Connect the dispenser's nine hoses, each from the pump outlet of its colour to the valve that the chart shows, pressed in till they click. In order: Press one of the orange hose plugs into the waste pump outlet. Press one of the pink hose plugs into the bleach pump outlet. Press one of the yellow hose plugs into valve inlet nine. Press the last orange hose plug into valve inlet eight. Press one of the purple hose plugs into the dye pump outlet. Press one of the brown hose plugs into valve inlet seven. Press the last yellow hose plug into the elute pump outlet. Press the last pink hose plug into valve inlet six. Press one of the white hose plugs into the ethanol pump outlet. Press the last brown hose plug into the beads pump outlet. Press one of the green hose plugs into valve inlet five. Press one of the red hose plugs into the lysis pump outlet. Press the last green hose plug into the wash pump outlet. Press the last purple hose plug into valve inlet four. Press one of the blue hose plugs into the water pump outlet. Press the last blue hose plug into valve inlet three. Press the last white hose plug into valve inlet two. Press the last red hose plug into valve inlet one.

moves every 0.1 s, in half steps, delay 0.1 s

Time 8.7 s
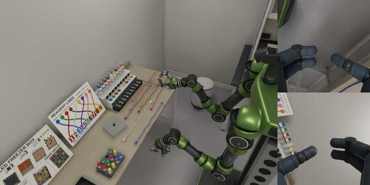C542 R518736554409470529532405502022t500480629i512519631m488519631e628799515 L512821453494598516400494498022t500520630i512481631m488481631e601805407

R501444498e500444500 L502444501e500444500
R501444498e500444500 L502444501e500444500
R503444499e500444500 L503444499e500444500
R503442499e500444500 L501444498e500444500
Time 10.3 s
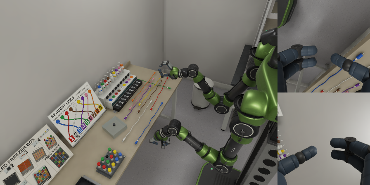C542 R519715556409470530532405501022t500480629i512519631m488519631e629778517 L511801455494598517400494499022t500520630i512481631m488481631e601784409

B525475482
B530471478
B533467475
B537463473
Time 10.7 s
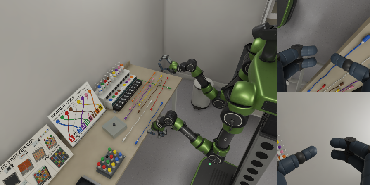C542 R521716578411470534532405500022t500480629i512519631m488519631e629778532 L508801477495598517400494504022t500520630i512481631m488481631e595784426

B541459471
B544456468
B546454465
B548452464
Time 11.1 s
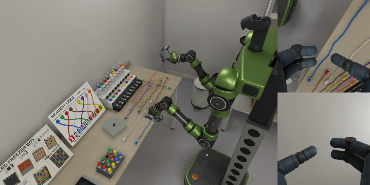C542 R526716612414470542532405497022t500480629i512519631m488519631e631778557 L505801513496598517401494513022t500520630i512481631m488481631e587784455

B549450463
B550449463
B551449463
B550449463
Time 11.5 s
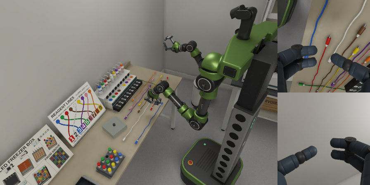C542 R538716655420470551531405493022t500480629i512519631m488519631e636778588 L506801558498598517403494524022t500520630i512481631m488481631e582784491

B549450463
B548452464
B546454466
B543456468
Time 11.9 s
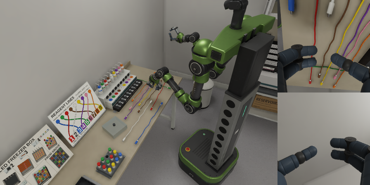C542 R555716696426470560530405490022t500480629i512519631m488519631e644778618 L512801603500599517406494534022t500520630i512481631m488481631e579784528

B540459470
B537463473
B533468476
B529472479
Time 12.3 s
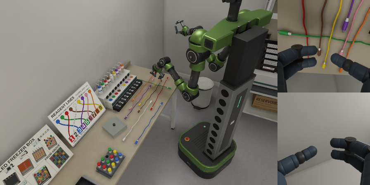C542 R572716728431470566529405487022t500480629i512519631m488519631e654778642 L521801640501599517410494543022t500520630i512481631m488481631e581784558

B524477482
B519482486
B514487490
B508492494
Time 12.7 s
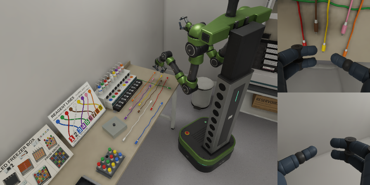C542 R584716746435470570529405486022t500480629i512519631m488519631e660778656 L528801661502599517412494548022t500520630i512481631m488481631e583784576

B503497498
hold
hold
hold
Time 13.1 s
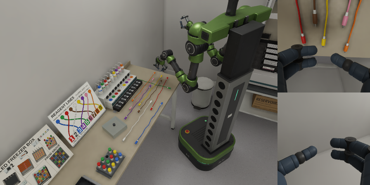C542 R586716749436470571528405485022t500480629i512519631m488519631e662778659 L529801665502599517413494549022t500520630i512481631m488481631e584784580

hold
hold
hold
hold
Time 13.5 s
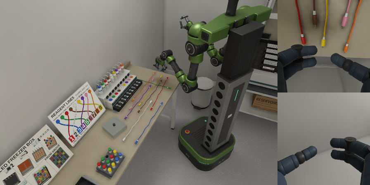C542 R586716749436470571528405485022t500480629i512519631m488519631e662778659 L529801665503598517413494549022t500520630i512481631m488481631e584784580

hold
hold
hold
L500500500
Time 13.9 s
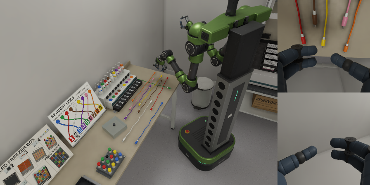C542 R586716749436470571528405485022t500480629i512519631m488519631e662778659 L529801665503598517413494549022t500520630i512481631m488481631e584784580

L495500509
L489502519498500499500
L475506541497500498500
L464510563495500497500
L452514583493500496500
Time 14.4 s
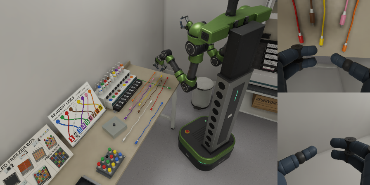C542 R586716749436470571528405485022t500480629i512519631m488519631e662778659 L527801667503599516413495549022t500520630i512481631m488481631e582784583

L446518593493500496500
L448528590493502496500
L456536576495502497500
L471546552
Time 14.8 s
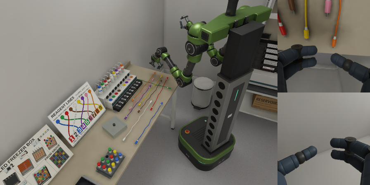C542 R586716749436470571528405485022t500480629i512519631m488519631e662778659 L519805681506599512413499549022t500520630i512481631m488481631e573781597

L481548531497500501500
L492544514
L497534505
hold
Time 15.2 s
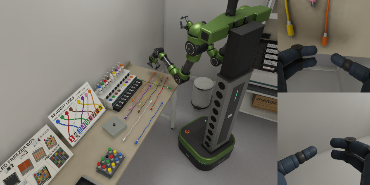C542 R586716749436470571528405485022t500480629i512519631m488519631e662778659 L515812688507599510413501549022t500520630i512481631m488481631e570779602

hold
L501502498
hold
hold
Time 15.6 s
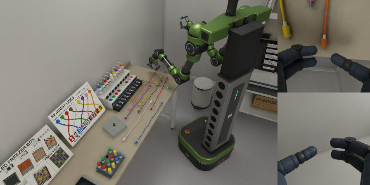C542 R586716749436470571528405485022t500480629i512519631m488519631e662778659 L515815689506599510413501549022t500520630i512481631m488481631e570779602

hold
L501506498
L499516497501498498500
L500536496
L500552496
L502558497
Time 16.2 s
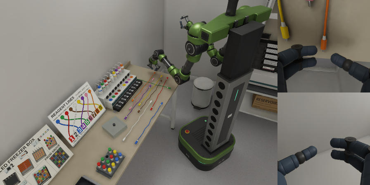C542 R586716749436470571528405485022t500480629i512519631m488519631e662778659 L515817688507599510413501549022t500520630i512481631m488481631e571779602

L502552497
L501544498
L501538498
L501532498
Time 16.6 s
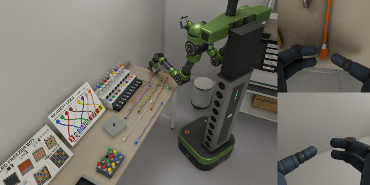C542 R586716749436470571528405485022t500480629i512519631m488519631e662778659 L515826688507599510413501549022t500520630i512481631m488481631e571779600

L501526498
L501516498
hold
Lt500497501i500504501m500504500
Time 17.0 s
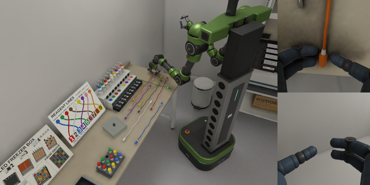C542 R586716749436470571528405485022t500480629i512519631m488519631e662778659 L515830688507599511413500548021t500519629i512481630m488481631e571779600

Lt500496501m500505500
Li500504501m500505500
Lt500497501i500504501m500505500
Lt500497501i500504501m500505500
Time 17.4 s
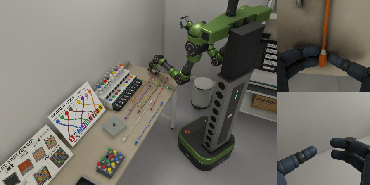C542 R586716749436470571528405485022t500480629i512519631m488519631e662778659 L514830689506599511413500548014t500516628i512485630m488485631e571779600

Lt500497501i500504501m500505500
Lt500502502i500504501m500500499
Lt500501501i500499501m500501499
Lt500492495i500506497m500508495
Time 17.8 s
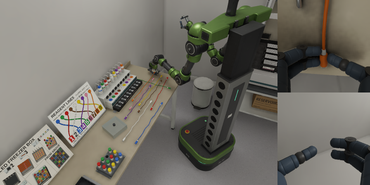C542 R586716749436470571528405485022t500480629i512519631m488519631e662778659 L515830689506599511413500548008t500514628i512489630m488488631e571779600

Lt500484489i500512493m500515492
Lt500479484i500516490m500519488
Lm500518489
L502506497t500481487i500515492
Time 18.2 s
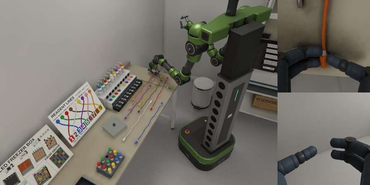C542 R586716749436470571528405485022t500480629i512519631m488519631e662778659 L515830688506599510413501548005t500512626i512490628m488489630e571779600

L502496497t500482487
L502486497
L502474497
L501460498
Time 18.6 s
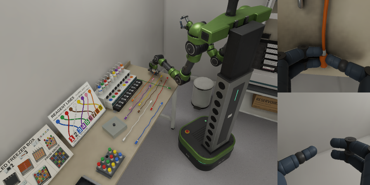C542 R586716749436470571528405485022t500480629i512519631m488519631e662778659 L515830688507599510413501548004t500511625i512490629m488489630e571780600

L501454498
L501452498t500485490i500514492m500516490
L501460498t500487493i500513493m500515491
L501470498
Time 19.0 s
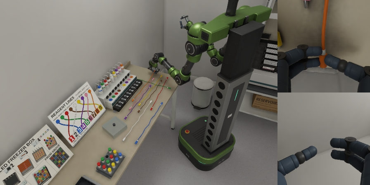C542 R586716749436470571528405485022t500480629i512519631m488519631e662778659 L515824688507599510413501549003t500510624i512489630m488488631e571779600

L501482498t500487492i500514491m500517489
hold
Lt500486490i500515490m500518488
L501496498
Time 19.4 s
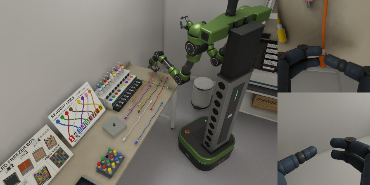C542 R586716749436470571528405485022t500480629i512519631m488519631e662778659 L515820688507599510413501549003t500509625i512489630m488488632e571779601

hold
Lt500485490i500516490m500519488
L501498498500498500500
L501490498t500484489i500517489m500520487
L502478501
L503456502502500501500
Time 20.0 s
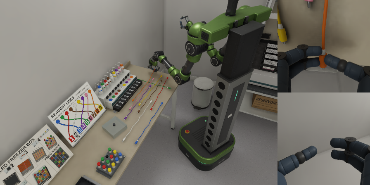C542 R586716749436470571528405485022t500480629i512519631m488519631e662778659 L515820688507599510412501548003t500509625i512489630m488488632e571779601

L510436503502502501500
L526416507505506503500
L545402511509510505500
L571396517515516507500
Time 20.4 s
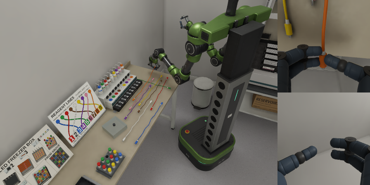C542 R586716749436470571528405485022t500480629i512519631m488519631e662778659 L516811689506599511413500549003t500509625i512489630m488488632e571779602

L594396522518520509500
L615400526522526511500
L629404527524528510500
L636406526524530510500
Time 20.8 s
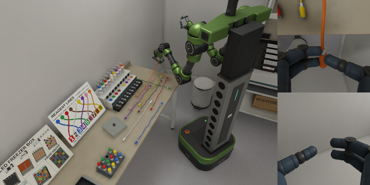C542 R586716749436470571528405485022t500480629i512519631m488519631e662778659 L529795692503598520418491557003t500509625i512489630m488488632e575780601

L639408526525532508500
L639408526526532507500
L640408524525532506500
L636410522526532504500
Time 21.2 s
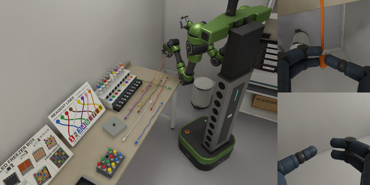C542 R586716749436470571528405485022t500480629i512519631m488519631e662778659 L551780697502594533430478568003t500509625i512489630m488488632e580781599

L630412520524532503500
L613418517522528502500
L597428514518524501500
L572446509513516501500
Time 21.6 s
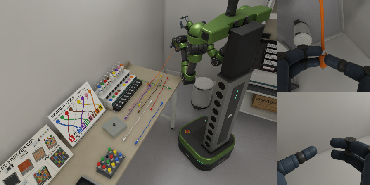C542 R586716749436470571528405485022t500480629i512519631m488519631e662778659 L572766701506589544443467575003t500509625i512489630m488488632e584781600

L549462504510512499500
L528478500
hold
hold
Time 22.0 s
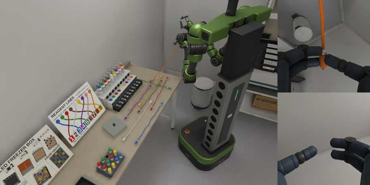C542 R586716749436470571528405485022t500480629i512519631m488519631e662778659 L581759703509587549449462577003t500509625i512489630m488488632e586780603

hold
hold
hold
B499502501
